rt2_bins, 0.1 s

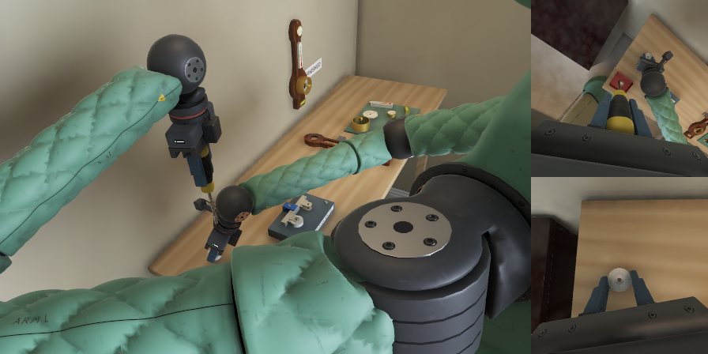R 663 245 52, 32 27 -91, 63 -77 0, 37. L 508 272 424, 0 0 -100, 71 -70 0, 29. Camera -56 457 848, 69 -38 -61, -55 -83 -10

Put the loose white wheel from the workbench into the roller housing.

0 126 117 139 128 128 125 254 128 128 128 128 128 128 255
